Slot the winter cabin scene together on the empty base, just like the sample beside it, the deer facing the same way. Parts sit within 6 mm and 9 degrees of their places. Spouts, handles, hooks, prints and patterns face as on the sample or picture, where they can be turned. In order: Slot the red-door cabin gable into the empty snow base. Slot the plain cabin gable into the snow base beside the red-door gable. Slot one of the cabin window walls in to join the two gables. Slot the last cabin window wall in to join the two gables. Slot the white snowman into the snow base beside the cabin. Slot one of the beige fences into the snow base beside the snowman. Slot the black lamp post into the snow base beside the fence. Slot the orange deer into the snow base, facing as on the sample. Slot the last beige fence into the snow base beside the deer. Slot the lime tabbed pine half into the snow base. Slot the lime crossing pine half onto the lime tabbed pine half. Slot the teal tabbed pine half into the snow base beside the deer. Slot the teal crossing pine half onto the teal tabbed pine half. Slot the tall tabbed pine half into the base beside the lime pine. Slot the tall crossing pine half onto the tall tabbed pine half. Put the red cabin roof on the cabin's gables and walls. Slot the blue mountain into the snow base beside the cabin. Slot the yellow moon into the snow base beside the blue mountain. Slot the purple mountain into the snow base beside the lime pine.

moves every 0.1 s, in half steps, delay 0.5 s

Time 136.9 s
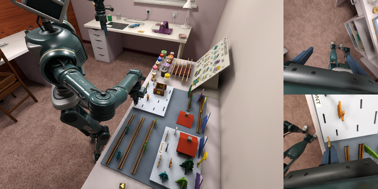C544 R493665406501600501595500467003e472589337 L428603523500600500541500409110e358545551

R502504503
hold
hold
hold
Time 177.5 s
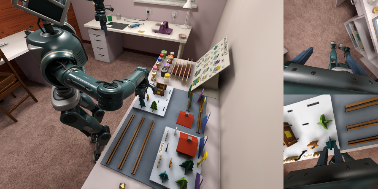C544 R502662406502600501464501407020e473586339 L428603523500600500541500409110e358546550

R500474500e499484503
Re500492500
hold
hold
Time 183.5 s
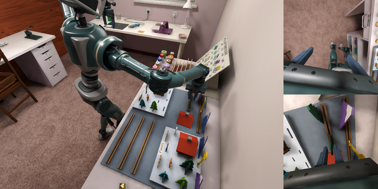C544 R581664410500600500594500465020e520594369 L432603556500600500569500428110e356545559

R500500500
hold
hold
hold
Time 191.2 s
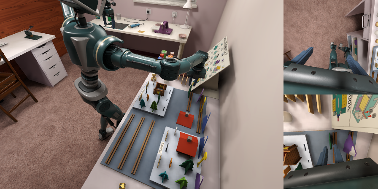C544 R586658437501600501598499482019e531591386 L432603556500600500569500428110e356545559

hold
hold
hold
hold
hold
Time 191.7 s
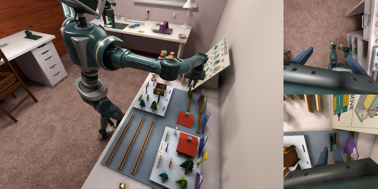C544 R586660437500600501598500483019e531591386 L432603556500600500569500428110e356545559

hold
hold
R500482500
R495462499500506500500
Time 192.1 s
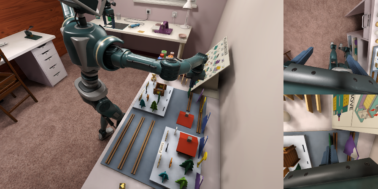C544 R586660437500600501598500483003e531591387 L432603556500600500569500428110e356545559

R473452491500524500500
R452452483500542500500
R433454475500558500500
R424458471498568501500
R420462472498572501500
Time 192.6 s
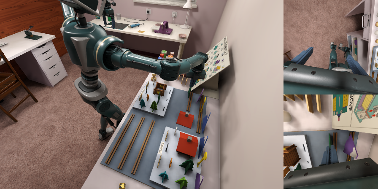C544 R586656437500600501598500481003e531590386 L432603556500600500569500428110e356545559

R418462470500574500500
R418462470500574500500
R417462471500574500500
R417462471500574500500e454528463
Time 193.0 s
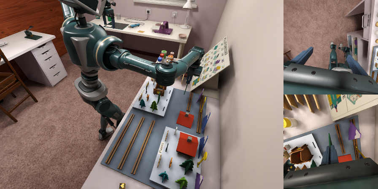C544 R573647432501600501584500446003e524591374 L432603556500600500569500428110e356545559

R417462471501574502500
R418464473501574502500
R420468472499572503500
R425478473501566502500e456510473
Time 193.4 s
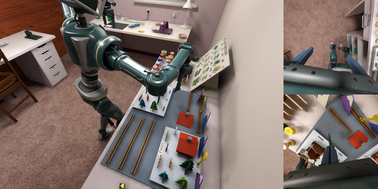C544 R556639426502600501544500410003e514595363 L432603556500600500569500428110e356545559

R436490476501556502500e452496471
R458508486499536503500e467490480
R480518494499518503500e477490486
R493516497
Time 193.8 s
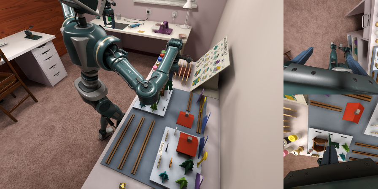C544 R538631420502600500493501400003e504601357 L432603556500600500569500428110e356545559

hold
hold
hold
hold
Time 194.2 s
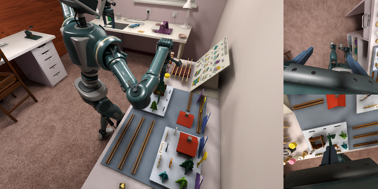C544 R529632416502600500465500406003e497600352 L432603556500600500569500428110e356546559

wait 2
R500506500
R500512500
R497522499e489488493
R497526499e489486493
R499528498
R500532500
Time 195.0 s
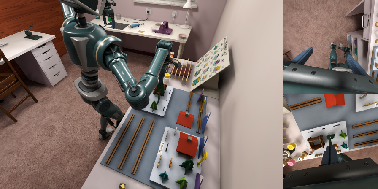C544 R529633416501600500464501407003e496599352 L432603556500600500569500428110e356545559

R503536501
R500538500
R500532500
R500526500
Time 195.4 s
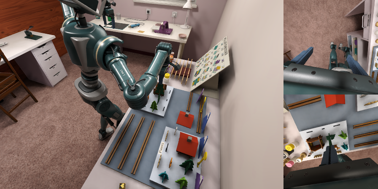C544 R528637416502600500464500407003e494598351 L432603556500600500569500428110e356546559

R500522500
R500520500
R500514500
hold
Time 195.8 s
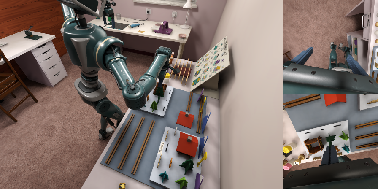C544 R528643416502600500464500407003e493597350 L432603556500600500569500428110e356546559

hold
hold
R500514500501502502500
R500524500
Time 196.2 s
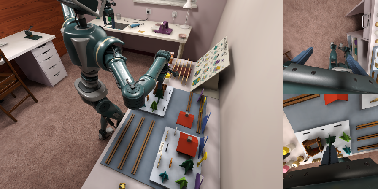C544 R529647416502600500464500407003e493596350 L432603556500600500569500428110e356546559

R500530500501500502500
R499530498
R497530499501500502500
R498530501
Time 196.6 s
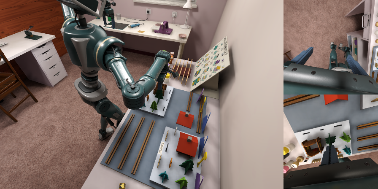C544 R529648416502600500464500407003e493596350 L432603556500600500569500428110e356546559

R498530501
R498528501
R498520501
hold
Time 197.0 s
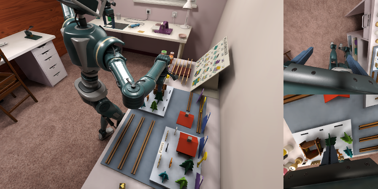C544 R529653416501600501464501407003e492596350 L432603556500600500569500428110e356546559

hold
R498510501
R500502500
R500500500
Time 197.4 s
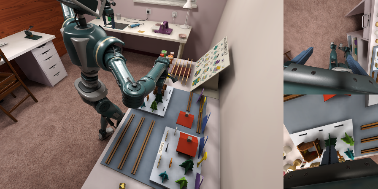C544 R529656416501600500464501407003e493595350 L432603556500600500569500428110e356546559

R498500501500500500517
hold
hold
hold
hold
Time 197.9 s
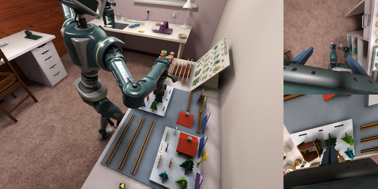C544 R529656416501600500464501407003e493595350 L432603556500600500569500428110e356546559

hold
R502482499
R502464499e497510499
R505456497
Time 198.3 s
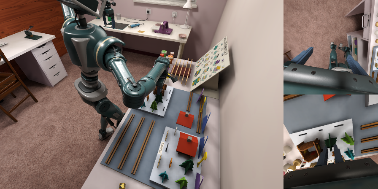C544 R528656416501600500464501407020e493595350 L432603556500600500569500428110e356546559

R513462490
R529482475
R549504461500502500512
R564520447500504500500
R573530439500504500500e497502499
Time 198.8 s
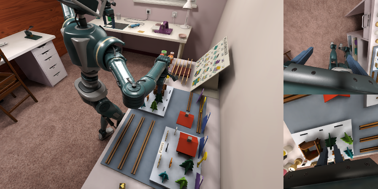C544 R529651416501600501464501407020e492596350 L432603556500600500569500428110e356546559

R576534437e503508501
R577534439502502499500
R577534439499504498500
R575534438499504498500
